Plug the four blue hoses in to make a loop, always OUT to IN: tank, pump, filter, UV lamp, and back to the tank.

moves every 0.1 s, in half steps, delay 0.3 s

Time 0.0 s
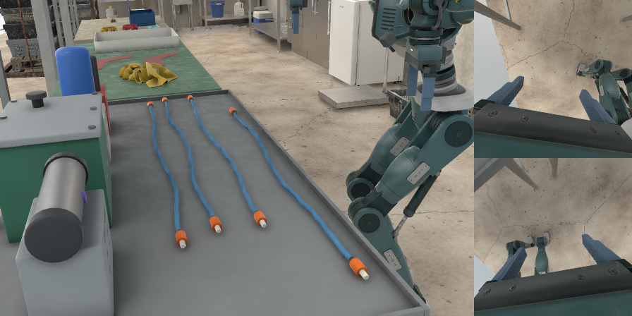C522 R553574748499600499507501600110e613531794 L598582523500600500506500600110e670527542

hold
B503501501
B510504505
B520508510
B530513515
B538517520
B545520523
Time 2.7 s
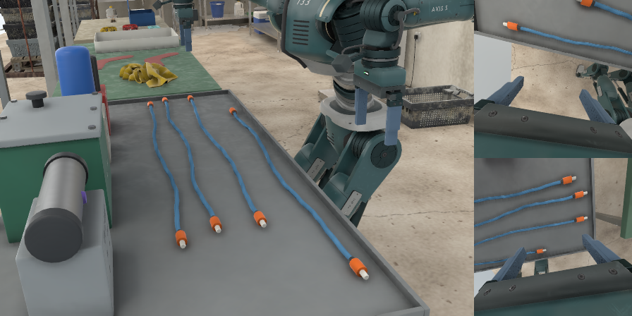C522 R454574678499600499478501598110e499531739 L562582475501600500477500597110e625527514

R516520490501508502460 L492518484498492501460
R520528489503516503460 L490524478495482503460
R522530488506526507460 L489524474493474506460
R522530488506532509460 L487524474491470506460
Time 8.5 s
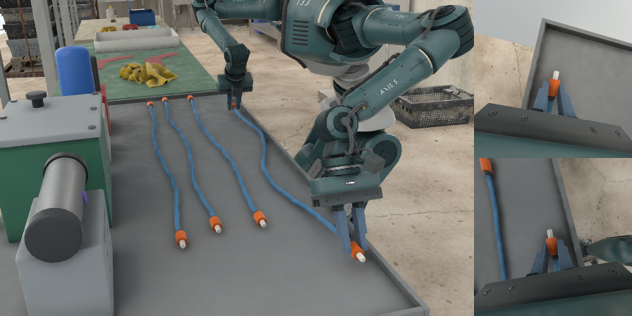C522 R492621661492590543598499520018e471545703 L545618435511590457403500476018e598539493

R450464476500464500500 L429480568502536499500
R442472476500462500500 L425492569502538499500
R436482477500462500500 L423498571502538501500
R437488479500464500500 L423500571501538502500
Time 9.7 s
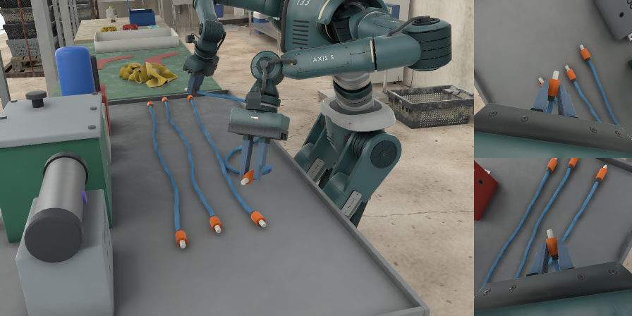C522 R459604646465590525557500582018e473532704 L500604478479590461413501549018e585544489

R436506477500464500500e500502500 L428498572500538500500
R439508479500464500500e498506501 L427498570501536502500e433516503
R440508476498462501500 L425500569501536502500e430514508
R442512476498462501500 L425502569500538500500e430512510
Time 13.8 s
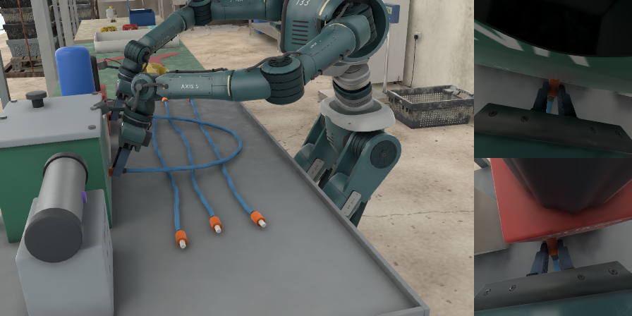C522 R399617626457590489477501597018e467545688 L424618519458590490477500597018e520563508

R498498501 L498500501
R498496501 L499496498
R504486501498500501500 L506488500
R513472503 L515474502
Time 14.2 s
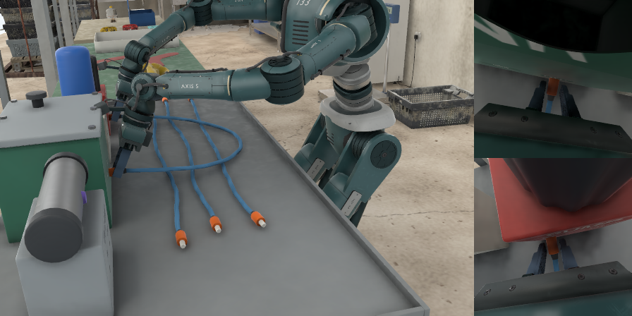C522 R399617626458590489477501597031e467545688 L425618519458590490477501597032e520563508

R528450511 L529454501
R543436522501502502500e512452546 L543438499501498502500
R551436538501512502500e518448555 L558438491500490500500
R552450551500522500500e520460555 L566450483500480500500
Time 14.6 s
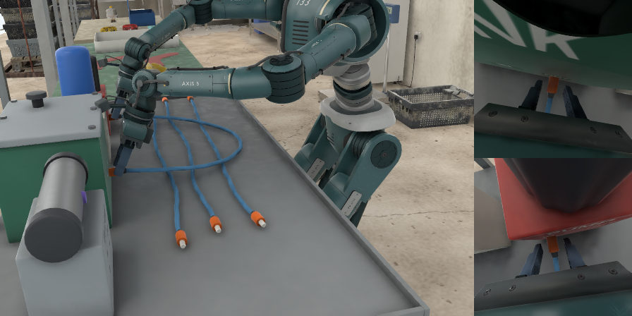C522 R400614626458590488476502597042e468543690 L426615519459590490477501597042e521562507

R545468554499530498500e521472550 L564466475502470499500
R539482554499534498500e518478539 L557482473501464498500
R537494555502536499500e517486533 L553492472499464498500
R533498556502536499500 L552496470499464498500
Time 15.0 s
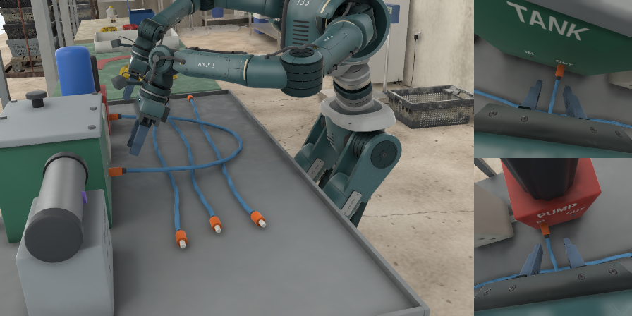C522 R411601634456590492485501599042e471534701 L438602518459590486469500595042e530557499

R533504556500538500500 L554500469499464498500
R531506556500538500500 L554504468500464500500
R532508558501536498500 L553508466500462500500
R532508558501536498500 L552510468499462498500
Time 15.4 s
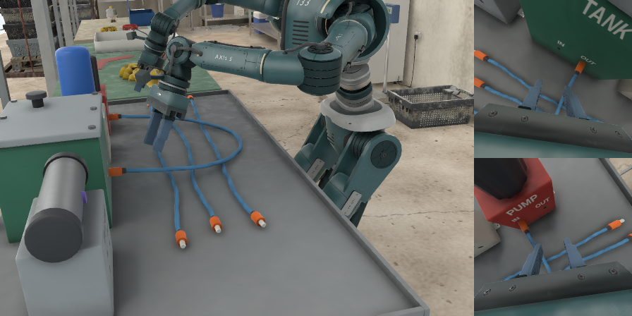C522 R419599646456590504511501599042e475530709 L450599512464590476445500583042e538555495

R531510556500536500500 L552510468499464498500e527494491
R531510556500536500500 L554510468500464500500e530492490
R533510556502536499500 L554510468500464500500e532492490
R533510556502536499500 L552512468499464498500
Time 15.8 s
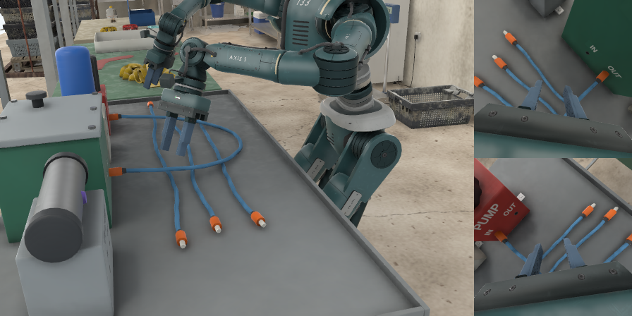C522 R426600658460590516538501592042e478531716 L462601505473590467424501565042e545555492

R531510556500536500500 L552510468499464498500
R533510556500536500500 L552512470500464500500
R532512554499536498500 L552512470500464500500
R532514554499536498500 L552512470499464498500
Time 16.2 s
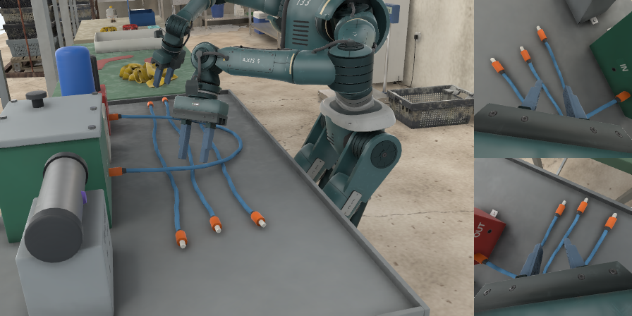C522 R433603671465590526562501578042e482532722 L473603497483590460409501541042e552554490

R533516556502538499500 L552514470499464498500
R535516555502536499500 L552514470500464500500
R534516553500536500500e522508523 L552516470500464500500
R532516554500534500500e525508525 L553516472499464498500
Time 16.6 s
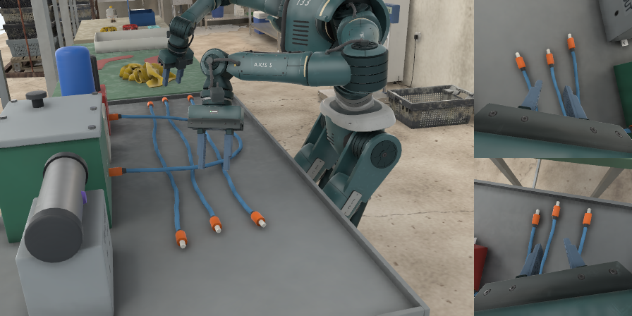C522 R440605683474591534581501558042e487534728 L485605491495590457401501515042e558553489

R532518554500528500500e530512527 L554520469499472498500
R532522554499520498500 L550520470500482500500
R525516541500510500500 L540514477500490500500
R517510525 L523510486
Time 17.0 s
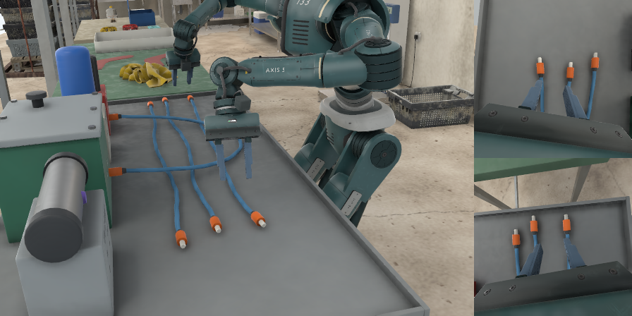C522 R447609695485590540594501534042e492536734 L497609484507590457401501487042e565552488

R507506511 L511506493
hold
hold
hold
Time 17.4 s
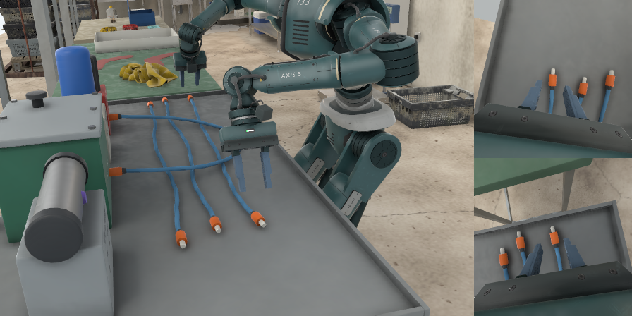C522 R452612704489591541597501525042e499539740 L505612479511590458402501478042e572551488

R499508502 L499508498500498500500
R497518505 L498518494498494501500
R498530509502502499500 L497530490498486501500
R497538511 L497540488498480501500
R496542509e496520499 L499544490500482500500
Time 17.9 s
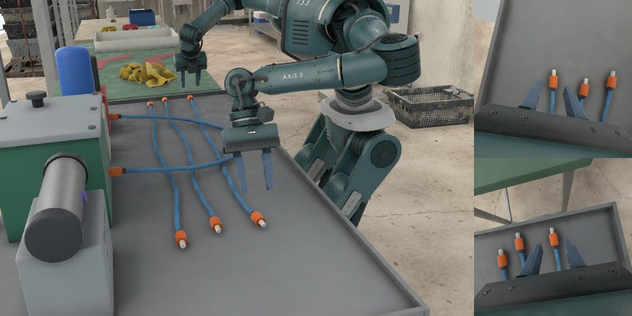C522 R453613704489590541597501525042e499539740 L506613479511590458403501478042e572551488

R498540507 L500540494500486500500
R500532506500502500500 L499532496
R499524504 L499526498
R501516502 L499516498
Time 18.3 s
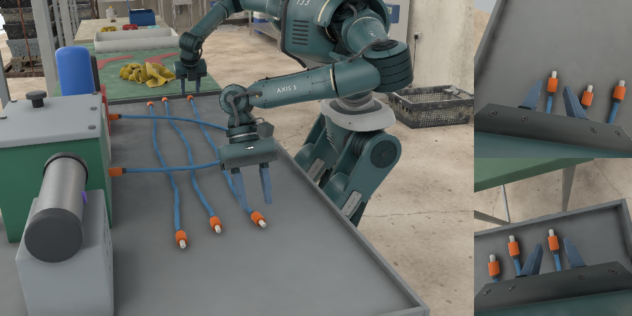C522 R452621706489590542597500524042e498542739 L505621477516589458406501466042e568553488

R500510500 L499510498
hold
hold
hold
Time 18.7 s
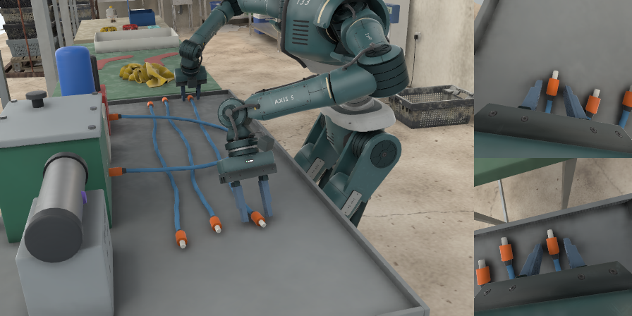C522 R452627707490590542597500523042e497544739 L505627476517589459407501463042e566555488

R500500500500500500460 L500500500501498502460
R500500500500500500460 L500500500501498502460
R500500500500500500460 L500500500500500500461
hold
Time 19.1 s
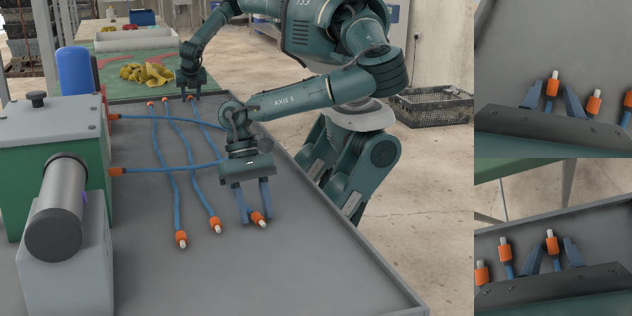C522 R452627707490590542597500523042e497544739 L505627476517589459407501463042e566556488

hold
hold
R501496498 L501492502
R501488498 L500478506
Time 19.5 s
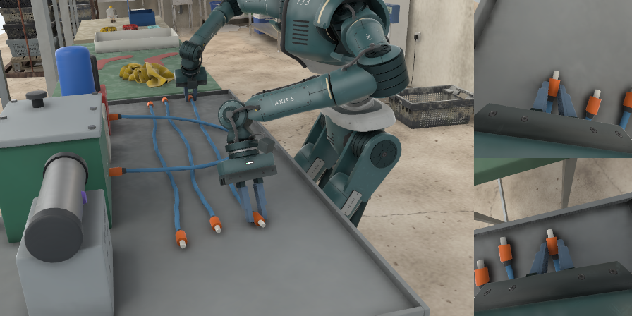C522 R452627707490590542597500523018e497544739 L505627476517589459407500463018e566555488

R500474494 L496456516
R501460487 L489432530
R499452480500494500500 L479422547500506500500
R495448474498486501500 L467426564502516501500
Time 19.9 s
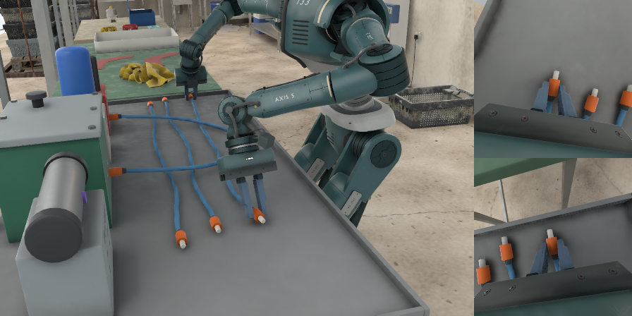C522 R452626707490590542597500523018e497544739 L505624477517589459407500463018e567555488

R488452470498476501500 L457442575503526503500
R483458467498470501500 L454462578503532503500e460500504
R482464463498466499500 L450480579503536505500e460500504
R477470460498466501500 L448490579503538505500
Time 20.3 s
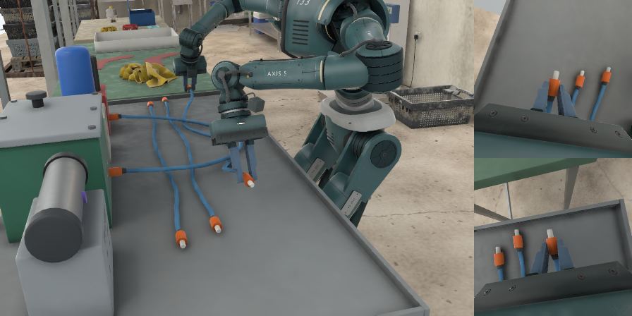C522 R451615702486590541595501530018e498542739 L500608488512590458405499470018e565553488

R475476459498466501500 L448496579503536505500
R472480456498466501500e484480486 L449498581503536505500
R472486456498466501500e480482480 L449500581503536505500
R472490454498466501500e481492482 L449500581503536505500
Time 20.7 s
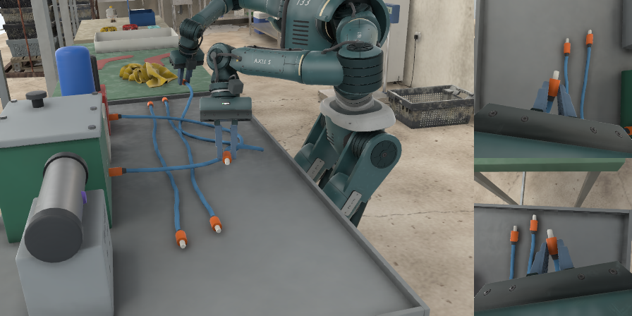C522 R447608694476590536585501553018e497539738 L489604505498591458400496498018e555554489

R470494454498466501500e481498482 L447500582503536505500
R468496455498466501500e484494486 L449500581503536505500
R468498455498466501500 L449500581505536505500
R470500454498466501500 L449500583505536505500
